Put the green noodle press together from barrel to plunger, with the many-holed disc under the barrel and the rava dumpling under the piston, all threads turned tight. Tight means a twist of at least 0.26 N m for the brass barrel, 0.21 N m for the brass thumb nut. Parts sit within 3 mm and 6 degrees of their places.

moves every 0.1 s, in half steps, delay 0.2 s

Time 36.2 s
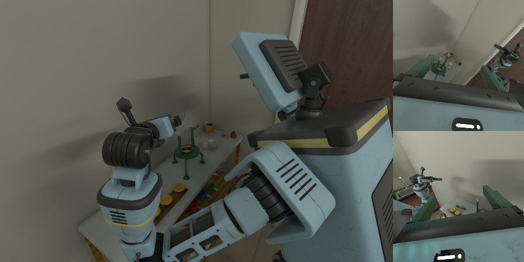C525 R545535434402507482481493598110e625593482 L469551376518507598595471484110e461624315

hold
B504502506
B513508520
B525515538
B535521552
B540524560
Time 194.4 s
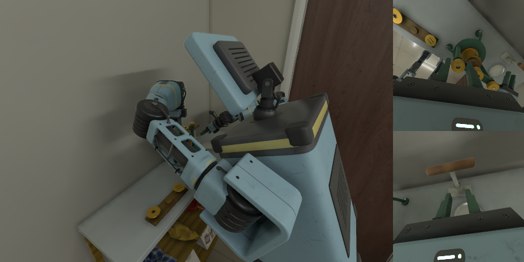C525 R502638522433564538549500587033e612578499 L471599449501600501497499600036e458550373

L500500500500388500500
L498500501500396500500
L500498500500434500500
hold
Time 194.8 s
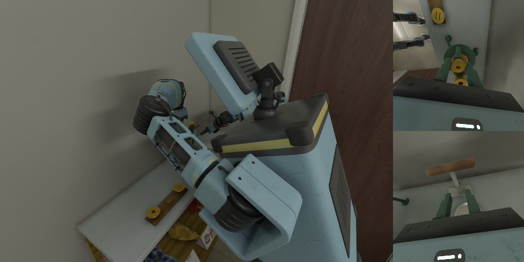C525 R502638522433564538549500587033e612578499 L471599449500600500426500567036e460547373

hold
L500500500500500500493
hold
L498500501500500500493
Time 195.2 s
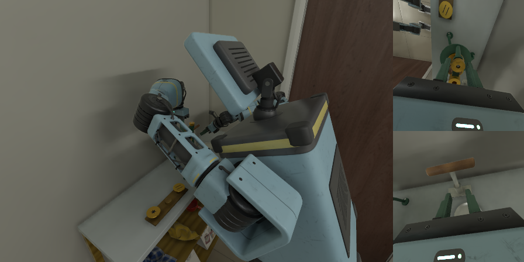C525 R502638522433564538549500587033e612578499 L471599449500600500419500559030e460547373

hold
L498500501500508500500
L498500501500544500500
L498500501500582500500e495506496
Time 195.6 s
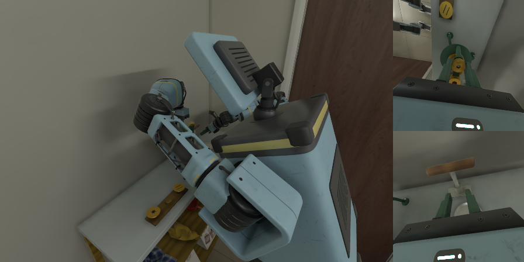C525 R502638522433564538549500587033e612578499 L471599449500600500420500561029e460547373

L498500501500602500500
L498502501500606500500
L498502501500606500500
L498502501500606500500
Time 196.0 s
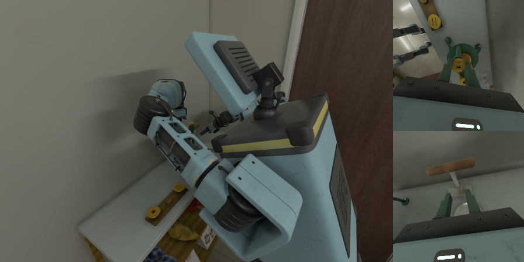C525 R502638522433564538549500587033e612577499 L471599449500600500476500597028e459549373

L498502501500606500500
L498502501500606500500
L498502501500606500500
L498502501500606500500
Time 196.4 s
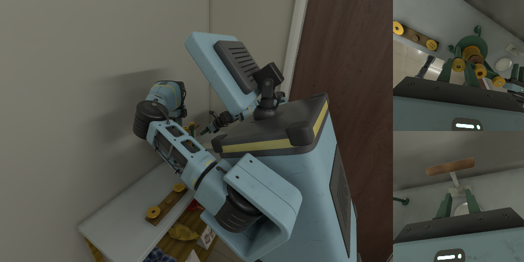C525 R502638522433564538549500587033e612577499 L471599449501600500552499586028e457553373

L498502501500606500500
L498502501498606501500
L498502501498606501500
L498502501500608500500
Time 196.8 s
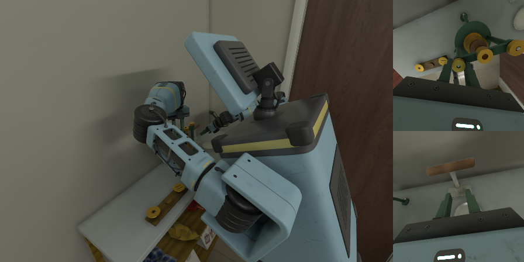C525 R502638522433564538549500587033e612577499 L471599449501600500597499524028e456556374

L499502503500608500500
L499502503499606503500
L499500503501606502500
L501500502500606500500
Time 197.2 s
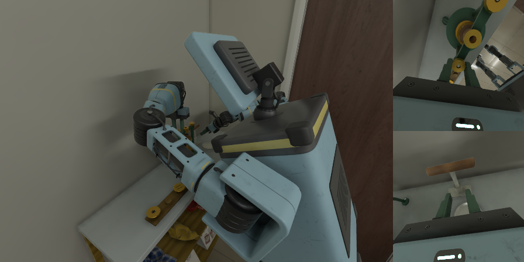C525 R502638522433564538549500587033e612577499 L471599449501600500586500448028e456558374

L501500502500606500500
L501500502500606500500
L501500502500606500500e500502500
L501500502500606500500
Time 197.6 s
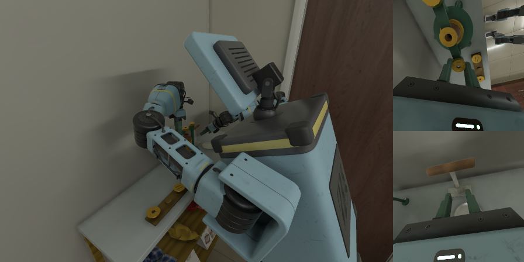C525 R502638522433564538549500587033e612577499 L471599449501600500524500403028e455561375

L501500502500608500500
L501500502500608500500
L500500500500606500500
L500500500500606500500
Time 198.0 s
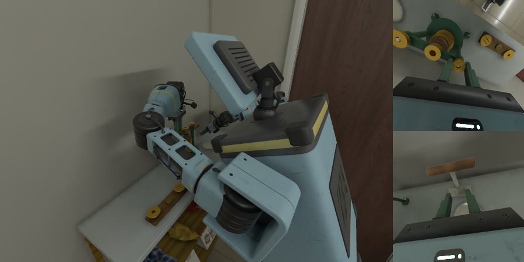C525 R502638522433564538549500587033e612577499 L471599449501600500448500414028e455562375

L500500500500606500500
L500500500500600500500
L500500500500562500500
L500500500500524500500
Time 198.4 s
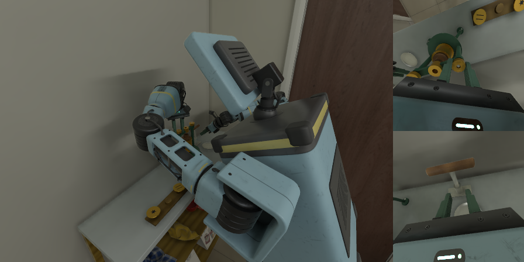C525 R502638522433564538549500587033e612577499 L471599449501600500403501474028e455563376

hold
hold
L500500500500486500510
L500500500500466500508
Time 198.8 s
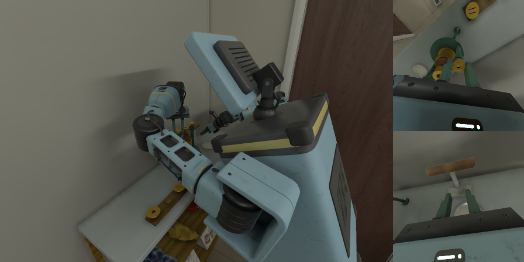C525 R502638522433564538549500587033e612577499 L471599449501600500401501485028e455563376

L500500500500434500500
L500500500501406502500
L500500500501392502500
L500500500500388500500
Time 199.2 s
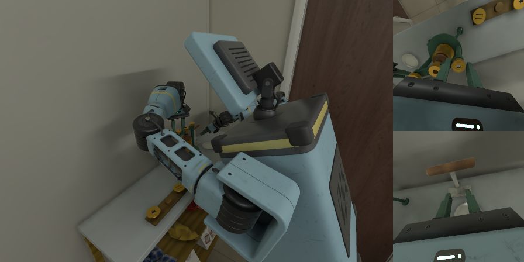C525 R502638522433564538549500587033e612577499 L471599449501600500413501451036e455563376

L500500500500388500500e502486496
L500500500502388499500
L500500500502388499500
L500500500500388500500
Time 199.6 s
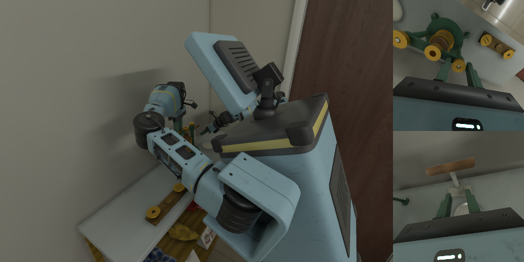C525 R502638522433564538549500587033e612577499 L471599449500600500486500401036e455560375

L500498500500388500500
L500500500502388499500
L500500500502388499500
L500500500500388500500
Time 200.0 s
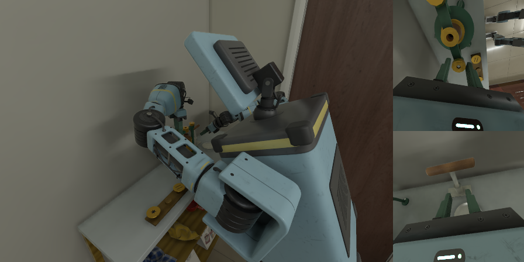C525 R502638522433564538549500587033e612577499 L471599449500600500564500423036e455559375

L500500500500388500500e505482497
L500500500500388500500
L500500500500388500500
L500498500500388500500
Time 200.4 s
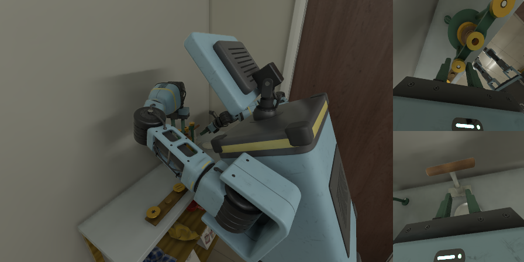C525 R502639522433564538549500587033e612578499 L471599449500600500599500485036e456557374

L500500500500388500500
L500500500501388502500
L500500500501388502500
L500500500502388499500
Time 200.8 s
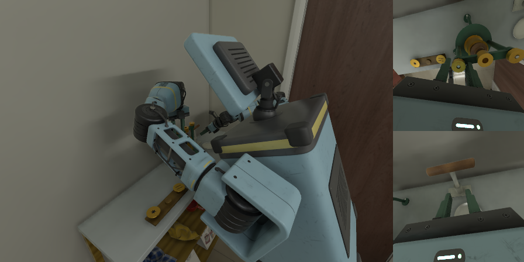C525 R502638522433564538549500587033e612578499 L471599449500600500571500570036e457554374

L498498501502388499500
L497500499500388500500
L500500500500390500500e509478496
L500500500502390499500
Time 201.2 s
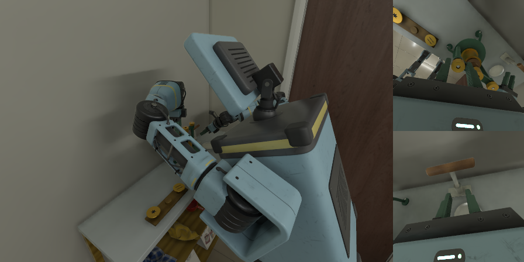C525 R502638522433564538549500587033e612578499 L470599449500600500497500600036e458551373

L500498500502388499500
L500502500500394500500
L500498500500434500500
L500500500500476500500
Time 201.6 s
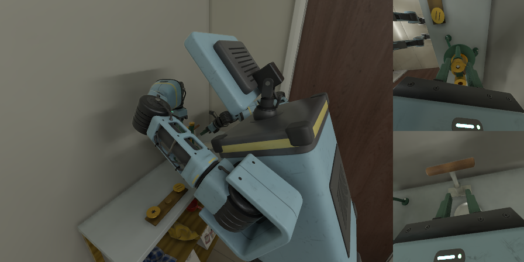C525 R502638522433564538549500587033e612578499 L471599449500600500426500567036e460547372

hold
L500500500500500500493
hold
L500500500500500500493
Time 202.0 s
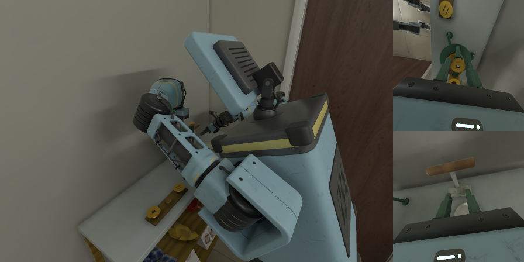C525 R502638522433564538549500587033e612577499 L471599449500600500419500558035e460546372

L498500501500500500493
hold
L498500501500500500493
L498500501500508500504
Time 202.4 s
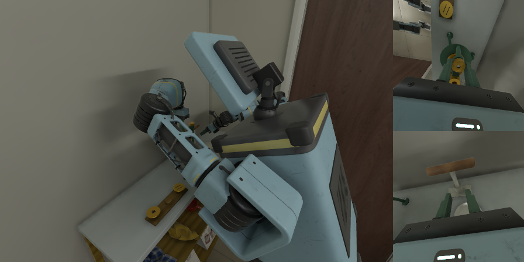C525 R502638522433564538549500587033e612577499 L471599449500600500419500558028e460546372

L498500501500544500500
L498500501500584500500
L498500501500602500500
L498500501500606500500
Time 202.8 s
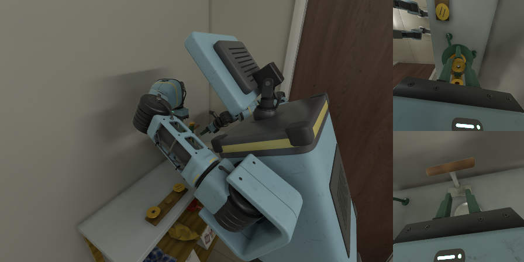C525 R502638522433564538549500587033e612577499 L471599449500600500440500580028e459548372

L498500501498608501500
L498500501498608501500
L498500501498606501500
L498500501498606501500
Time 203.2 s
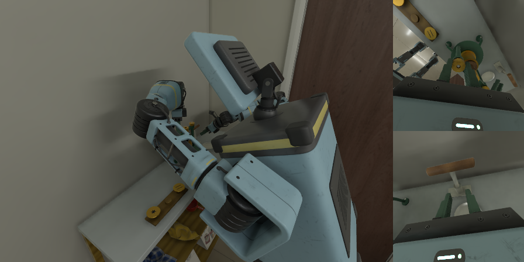C525 R502638522433564538549500587033e612577499 L471599449501600500515499599028e457552373

L498500501498606501500
L498500501498606501500
L498500501498608501500
L498500501498608501500
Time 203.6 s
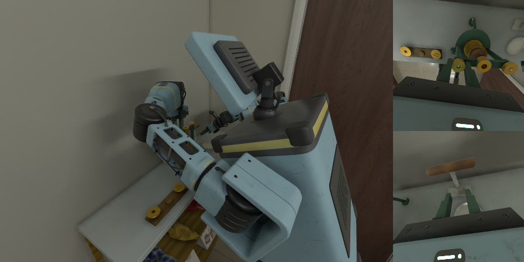C525 R502638522433564538549500587033e612577499 L471599449501600501580499560028e456555374

L498500501499606503500
L498500501499606503500
L498500501499606503500
L498500501501606502500e499504503
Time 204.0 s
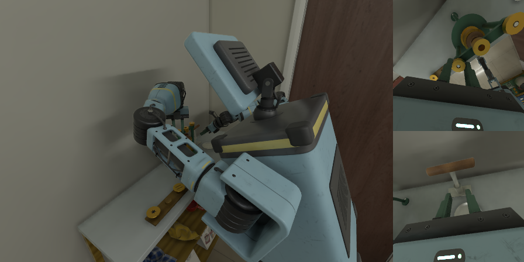C525 R502638522433564538549500587033e612577499 L471599449501600500600499496028e456557374

L498500501501606502500
L500500500499606503500
L500500500501608502500
L500500500501608502500
